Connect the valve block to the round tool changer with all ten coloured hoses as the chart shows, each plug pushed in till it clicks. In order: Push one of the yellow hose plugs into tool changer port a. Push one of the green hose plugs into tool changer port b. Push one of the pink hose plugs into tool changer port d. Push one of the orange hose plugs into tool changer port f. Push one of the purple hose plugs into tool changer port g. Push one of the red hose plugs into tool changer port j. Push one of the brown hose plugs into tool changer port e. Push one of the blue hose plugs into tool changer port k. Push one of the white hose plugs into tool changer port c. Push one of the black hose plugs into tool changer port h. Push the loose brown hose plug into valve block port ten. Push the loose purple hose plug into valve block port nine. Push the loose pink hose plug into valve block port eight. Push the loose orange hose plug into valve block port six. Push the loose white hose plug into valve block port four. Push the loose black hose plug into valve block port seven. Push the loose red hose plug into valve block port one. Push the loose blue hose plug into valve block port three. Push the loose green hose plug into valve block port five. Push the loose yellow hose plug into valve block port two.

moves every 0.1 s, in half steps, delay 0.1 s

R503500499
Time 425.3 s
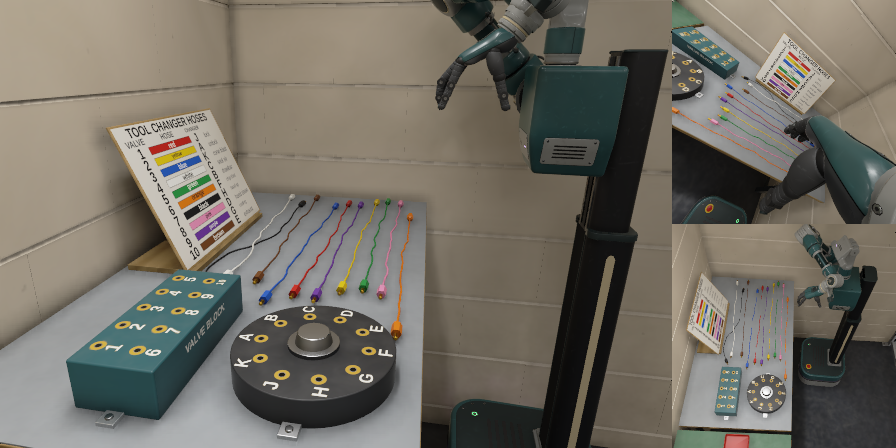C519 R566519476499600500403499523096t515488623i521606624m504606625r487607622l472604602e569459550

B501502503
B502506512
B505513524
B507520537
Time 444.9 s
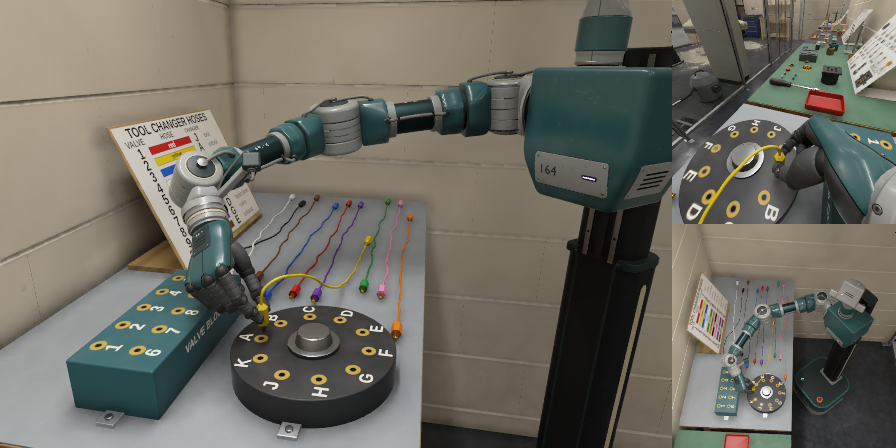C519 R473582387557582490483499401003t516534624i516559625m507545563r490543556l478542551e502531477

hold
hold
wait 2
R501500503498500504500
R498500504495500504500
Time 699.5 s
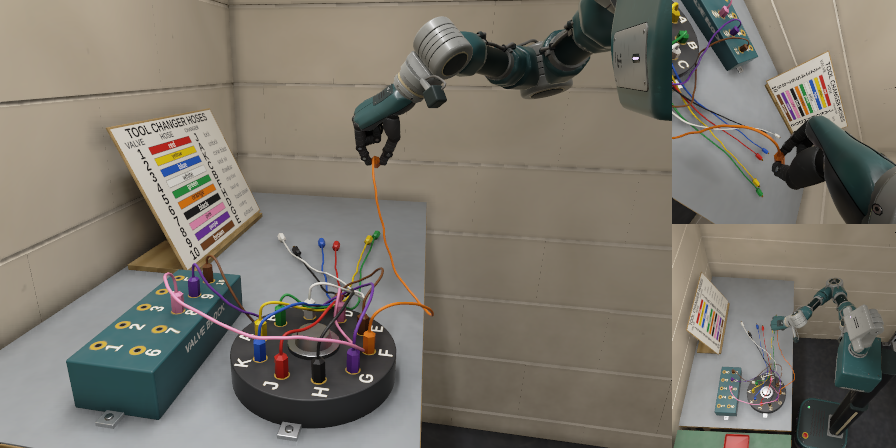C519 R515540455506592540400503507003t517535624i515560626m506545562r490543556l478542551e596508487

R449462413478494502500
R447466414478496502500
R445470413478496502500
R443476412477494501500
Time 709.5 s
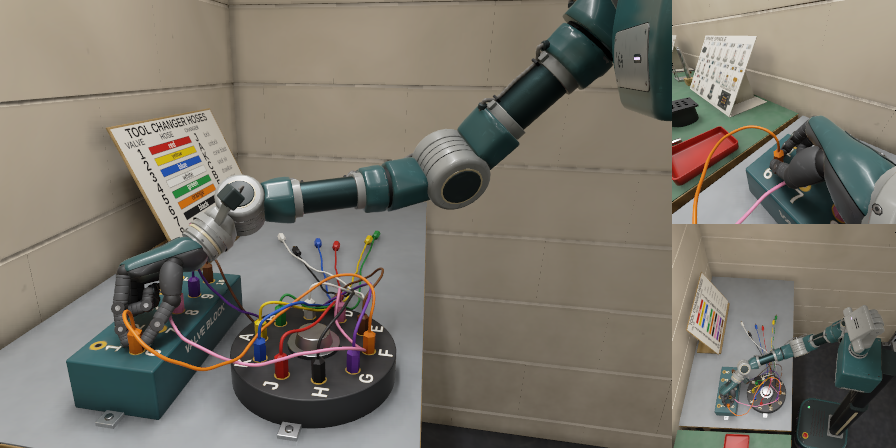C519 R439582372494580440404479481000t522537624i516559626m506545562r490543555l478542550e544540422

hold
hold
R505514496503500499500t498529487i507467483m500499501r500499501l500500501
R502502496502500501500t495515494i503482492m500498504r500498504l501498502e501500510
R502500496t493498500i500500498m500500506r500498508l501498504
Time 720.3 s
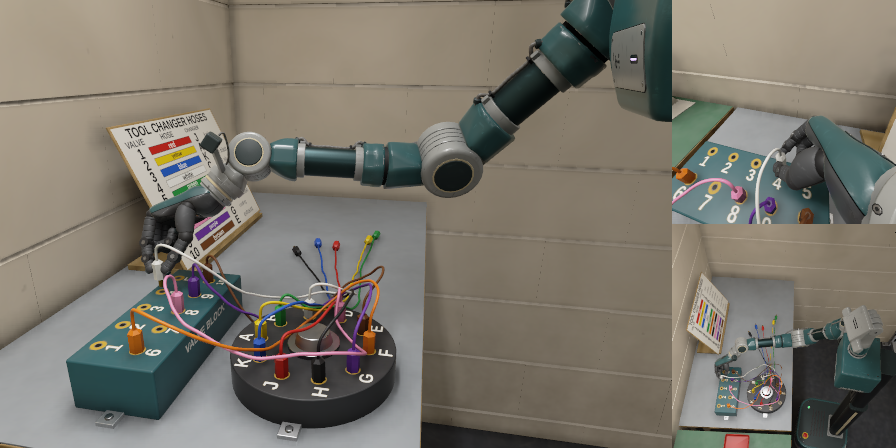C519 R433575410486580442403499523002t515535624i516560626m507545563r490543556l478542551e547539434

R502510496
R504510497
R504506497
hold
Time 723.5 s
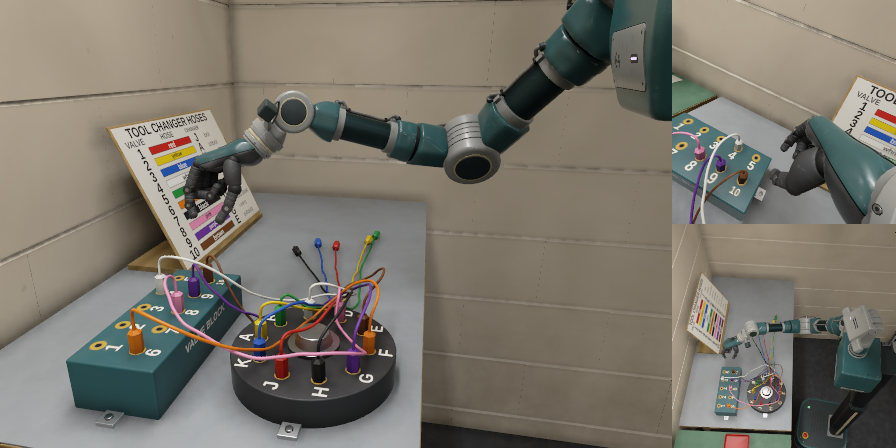C519 R447560435482594471402484510017t516525624i515570625m506543573r490541563l478540557e561538454

R540484560537490491500
R540490560536488492500r500499501
R540498560536488492500r500499501l501500501
R542502561538490493500
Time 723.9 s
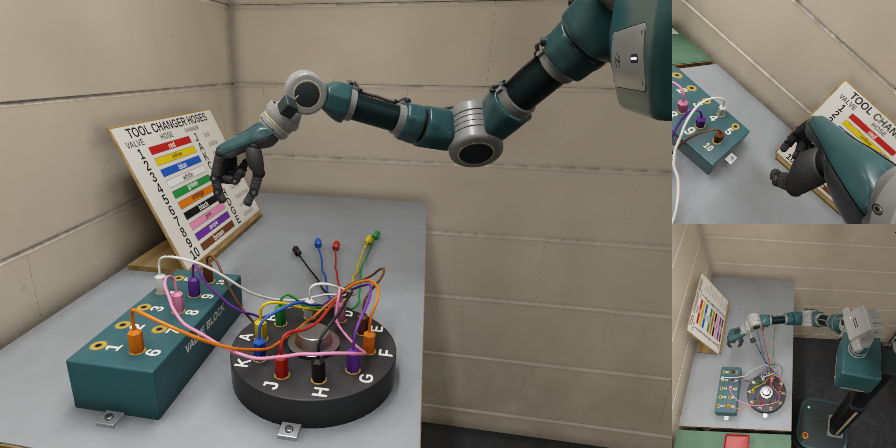C519 R457558452490599500401490497017t515525624i515570626m506543574r490541565l478539559e566531465

R540508560537490495500
R541514559537490495500
R540520556536490497500
R538524555538490498500
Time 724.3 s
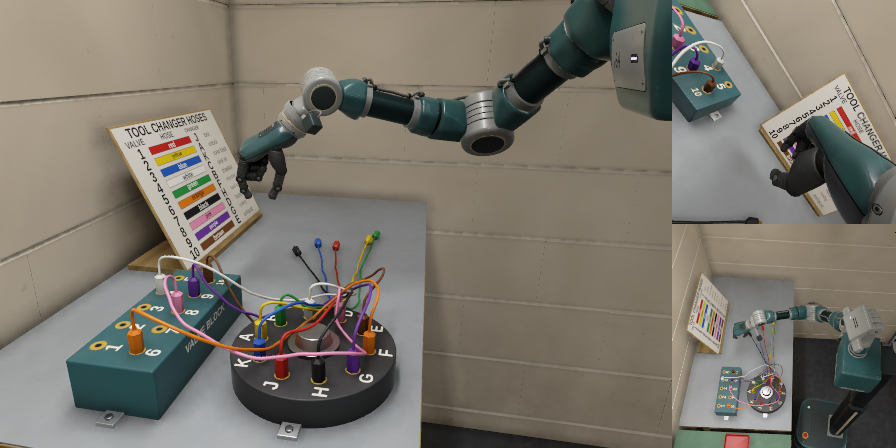C519 R466561466492596527401495487017t515525624i515570626m506543574r490540566l479539560e574528471

R536530551538490498500
R536534547537490499500
R533538543538490502500
R531542540538490502500
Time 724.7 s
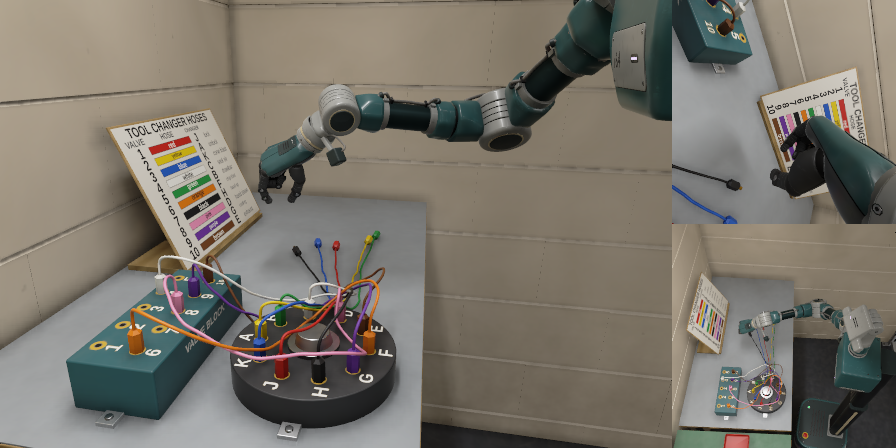C519 R472567478490586550402500480017t515525624i515570626m506543574r490540566l479539560e581527474

R525546534538490502500
R523552529538490502500
R520556522537490504500
R518560517534492505500
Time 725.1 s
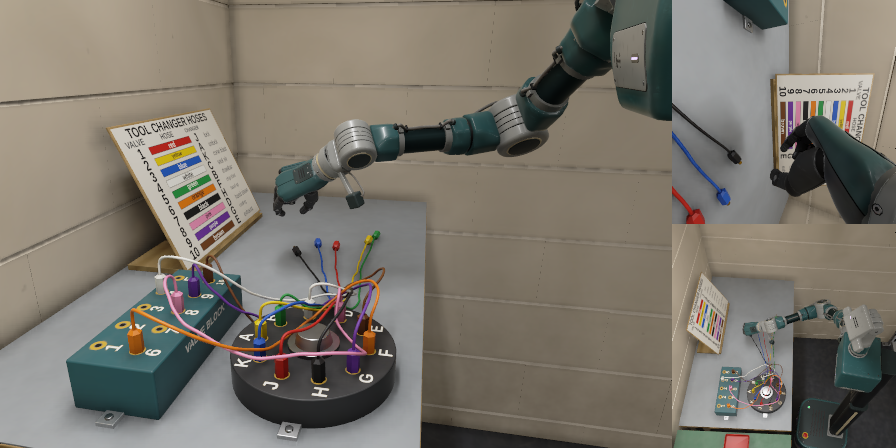C519 R478577486485569571404505474017t515525624i515570626m506543574r490540566l479539560e588530474

R513556509523494503500
R507548504512496502500
R502528501
R502510496502500501500
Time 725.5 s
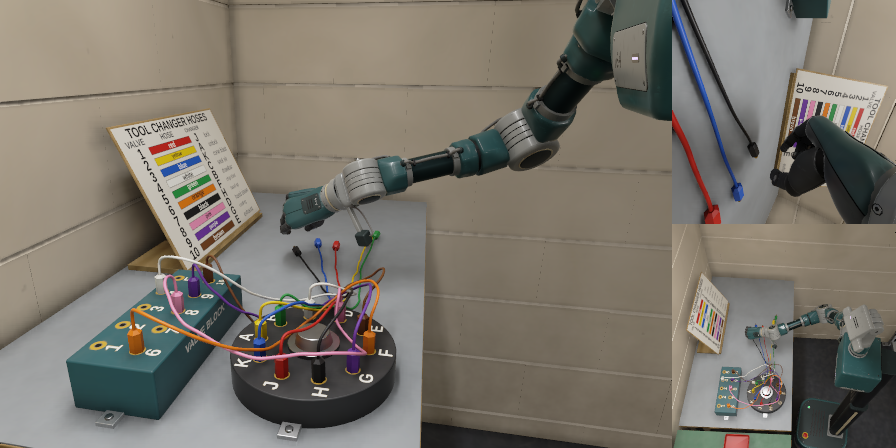C519 R479588489480557579405507471017t515525624i515570626m506543574r490540566l479539560e591536469

hold
hold
hold
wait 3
R498496499
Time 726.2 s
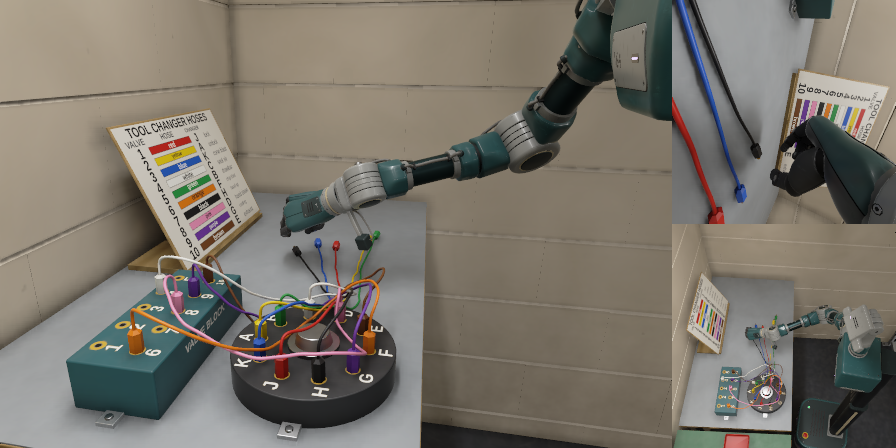C519 R480589489480557580405507471017t515525624i515570626m506543574r490540566l479539560e591536468

hold
hold
hold
R501512498
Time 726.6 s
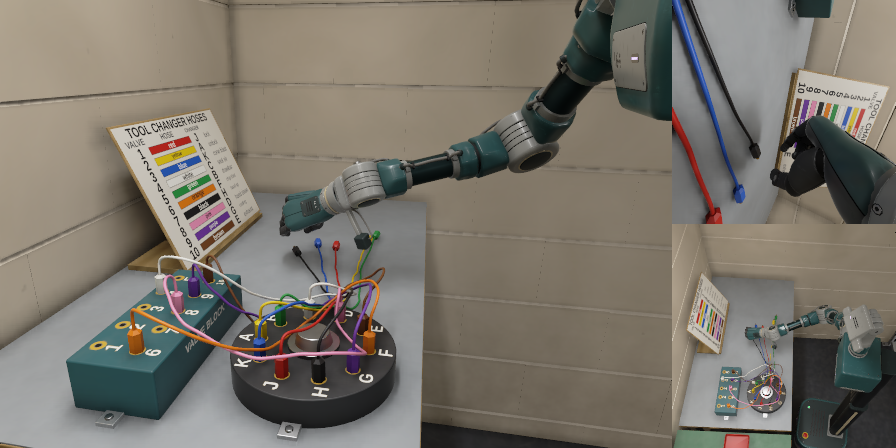C519 R479588489480557580405507471017t515525624i515570626m506543574r490540566l479539560e591536468

R498528499
R498536499e491512488
R499538497501500503500e492512486
R501538498
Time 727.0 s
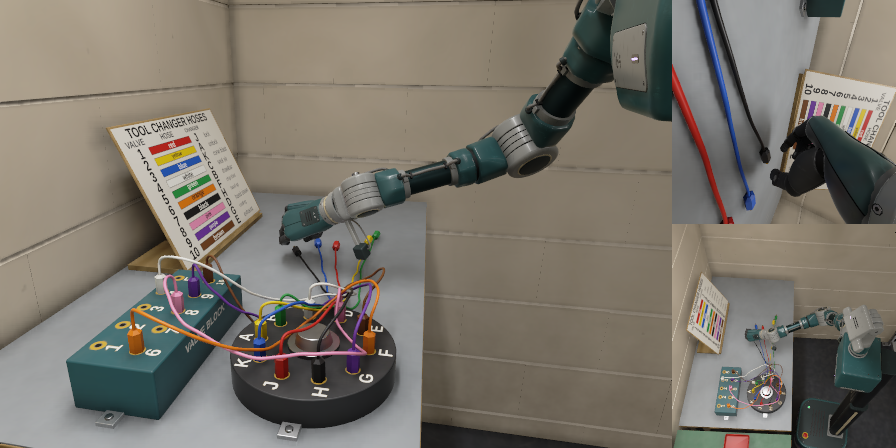C519 R479594489480557580405507471017t515525624i515570626m506543574r490540566l479539560e590538467

R504534497
R504520497
hold
hold
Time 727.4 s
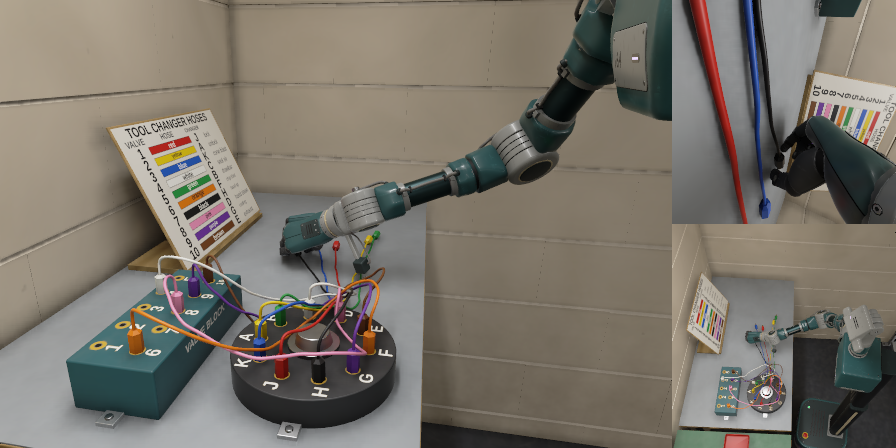C519 R479600489479557580404506471017t515525624i515570625m506543574r490540566l479539560e589540463

hold
R501504498
R502506496t500502500i501497500
R504506497t500504500i501495500
hold
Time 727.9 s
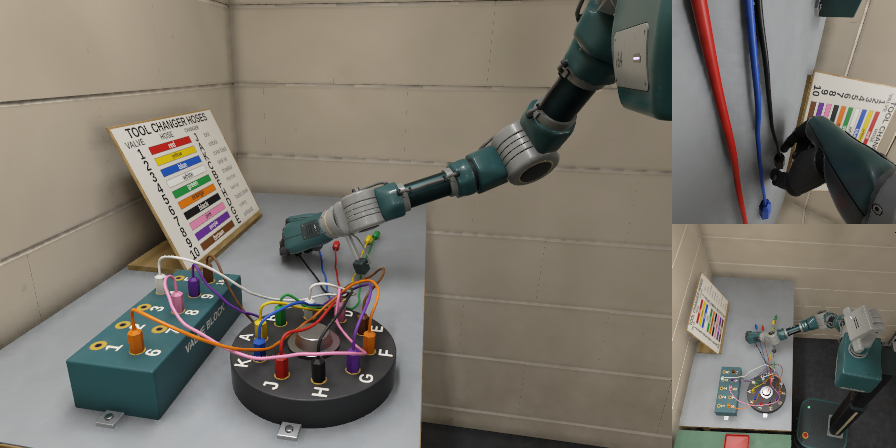C519 R479600489479556580404506471015t515525624i515568625m506543574r490540566l479539560e589541463

Rt500504500i501494500
Rt500503500i501493500
Rt500503500
Rt499503500i501491499
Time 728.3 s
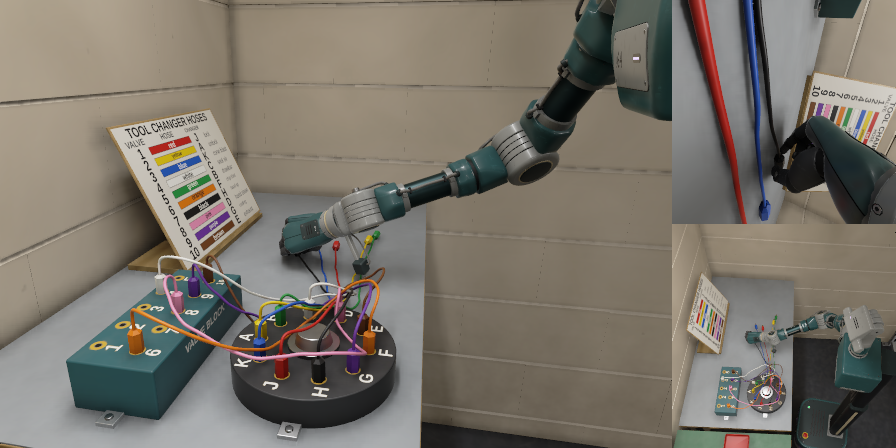C519 R478600489479556580404505471010t516530624i515566626m506543574r490540566l479539560e589541463

Rt499503500i501490499
Rt500503500i502490499
Rt500504500i501490499
Rt501504499i502490497
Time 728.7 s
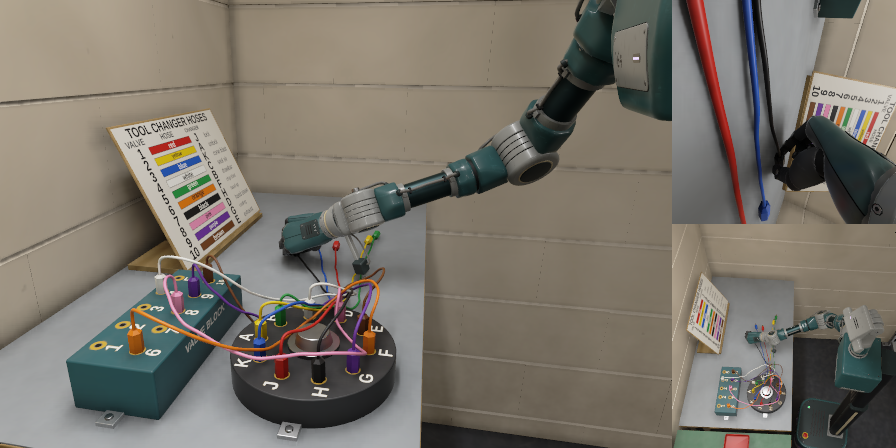C519 R478600489479556580405505471005t515533624i515562627m506543574r490540566l479539560e589541463

Rt502514495i504480492m500500497r500500498l500500498
Rt503524490i506471487r500500497
Rt503527488i506470486m500500497l501500497
Rt502526489m500500497r500500497
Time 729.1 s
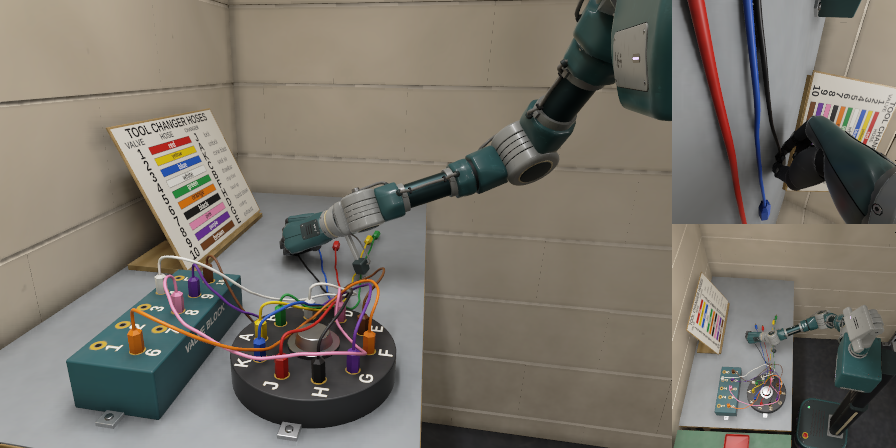C519 R478600489479556580404505471001t516535624i516559626m506544572r490540563l479539558e589541463

Rm500500497r500500497l501500497
R505502498m500500497
R504476493m500500497r500500497l500500498
R501444485498500499500m500500497l500500498
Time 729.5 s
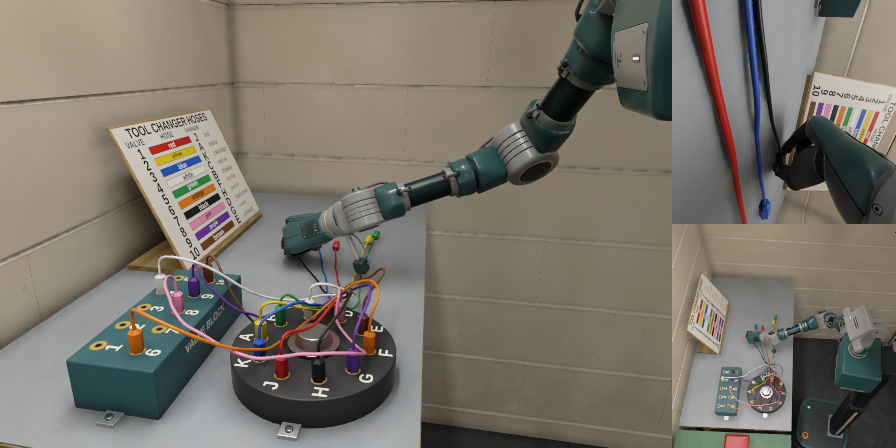C519 R479599489480557580404506471000t516536623i516557626m506544568r490540560l479539555e589540464

R495410475492502498500t501518493i504480492m500500497r500501497l500500498
R494396465486504497500t500510497i502489496m500500497l500501498
R493392458481504494500t500513495i500486494m500500497
R494396453477504492500t504515494i498483492m500501498r499501499l500501499
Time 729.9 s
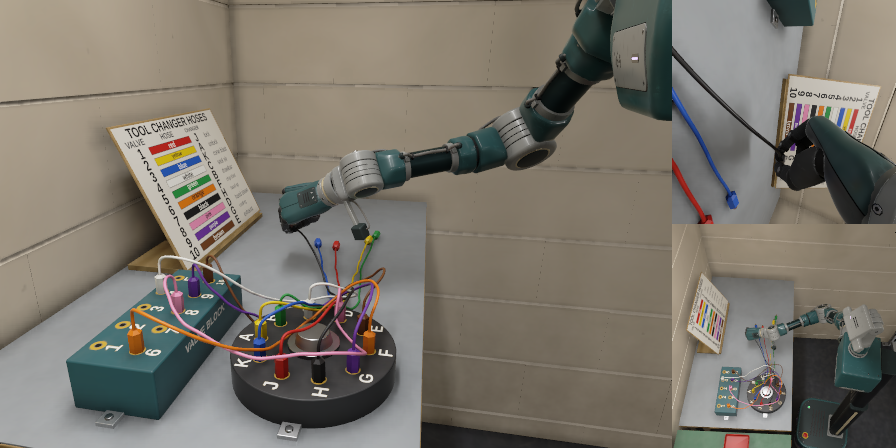C519 R478581483481563576404505472000t513536623i520557626m506544565r491541557l479540552e590535469

R491398445474504493500t505519493i502480492m500501498l500501499
R490402440473506492500t506522491i503478490r499501499
R489406432473506492500t506525489i502476488r500502499l500501499
R487410427473504495500t506526489i500474487e448482499
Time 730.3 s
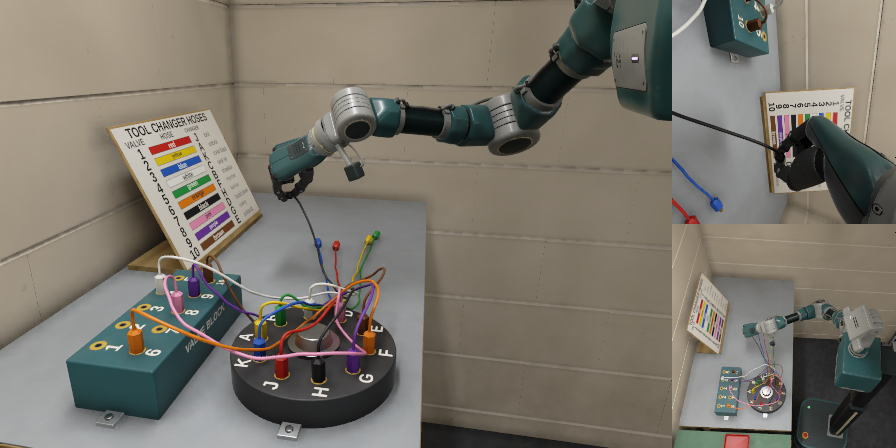C519 R476558469488579560403505475001t513535623i518557626m506545562r490542556l478541551e582528473

R487414423473506495500t507526489i503474487
R487420420472506494500i505474488
R485428414472506494500
R482434411472506494500t505524490i504478490
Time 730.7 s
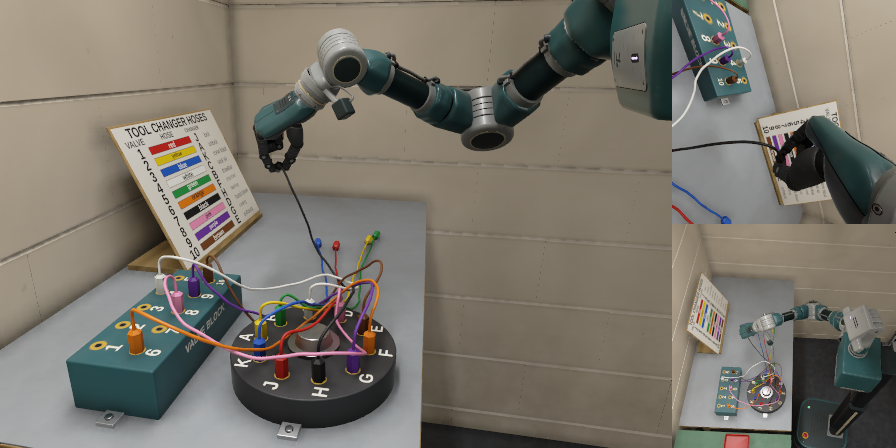C519 R473541451494590543403504478002t516534624i516557626m506545562r490543556l478542551e568526470

R482442408469506494500t503516494i502485494
R481450405469506494500t502513496i502489496
R479460400469506494500i502488496
R478466399468506496500t501512496
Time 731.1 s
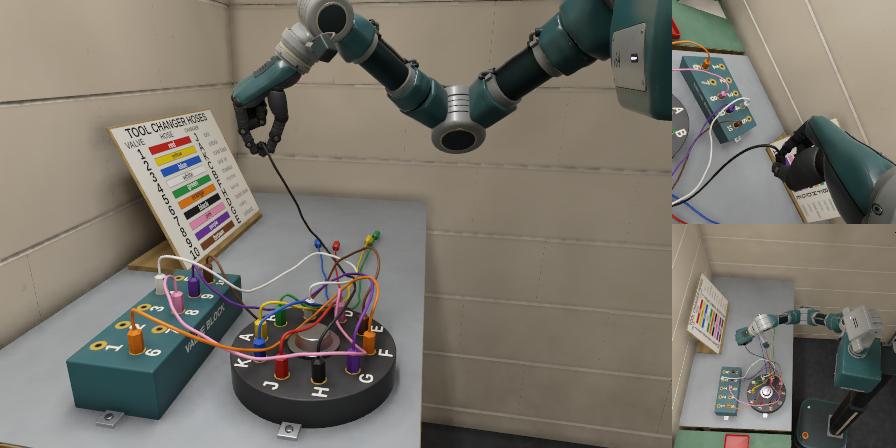C519 R468531430499598521402503481003t517534624i516558626m506545562r490543556l478542551e553526460

R476478398466506495500
R474490397463506496500
R470506397463506496500
R467520402463508496500e479514455
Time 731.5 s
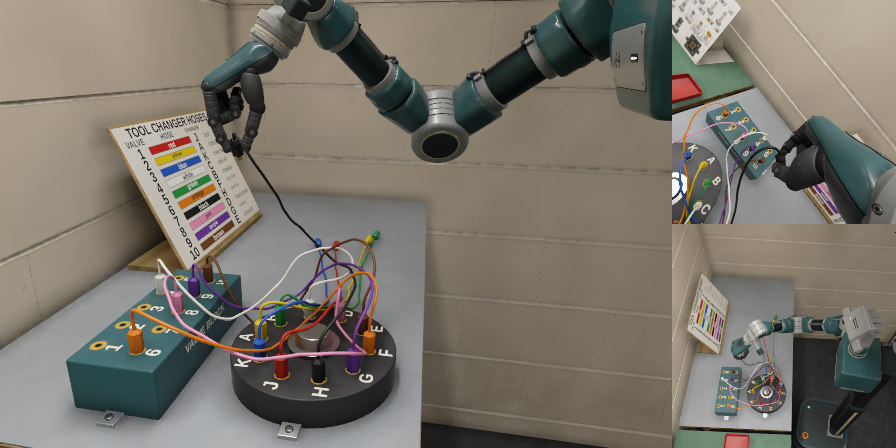C519 R463528410502600497401502484003t517534624i516559626m506545562r490543556l478542551e545527451

R466536411462508498500e492512473
R465552422462508498500t501514496i503486495e501510489
R464570433461506497500t501517494i503483493e508510498
R462582448462506500500t501519493i503480492e515524485
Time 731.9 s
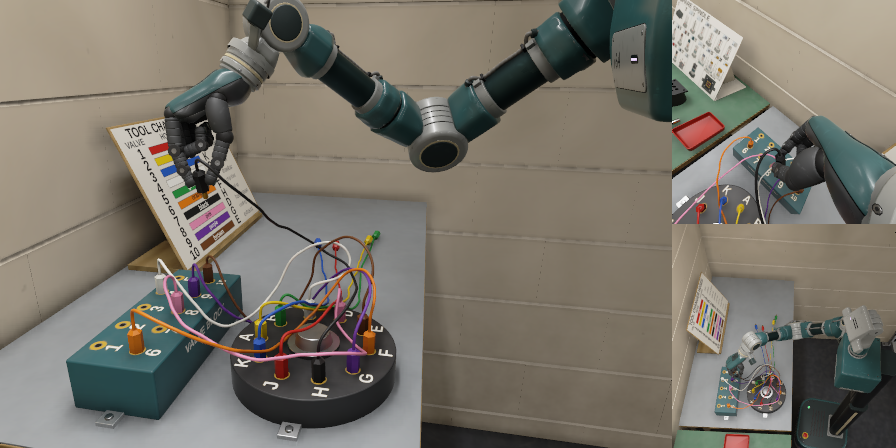C519 R455537390504595470401501489003t517534624i516558626m506545562r490543556l478542551e542530443

R463594464463508501500t502522491i503478491e522538469
R463602475468508501500t503525490i505476490
R466604488477506501500t503527488i504473487
R469602499486504501500i501472486
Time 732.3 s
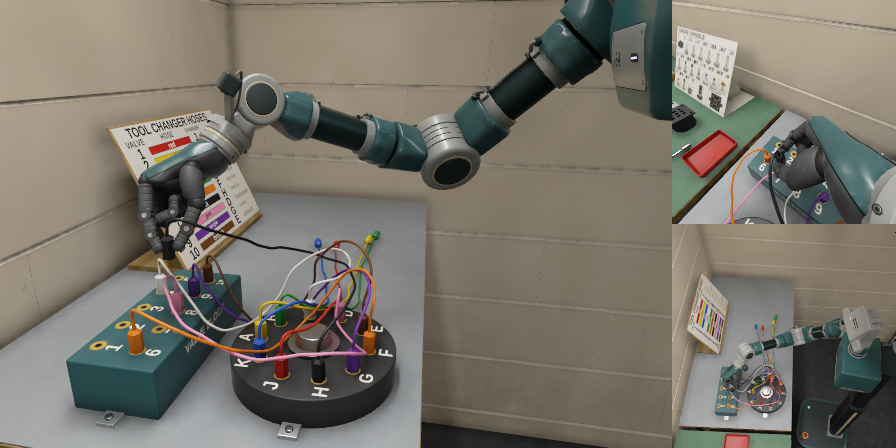C519 R446560382504583445400500494002t515535624i516558626m506545562r490543556l478542551e546537436

R475584505i506473487
R483560507
R491530504
Rt503526489i506470486
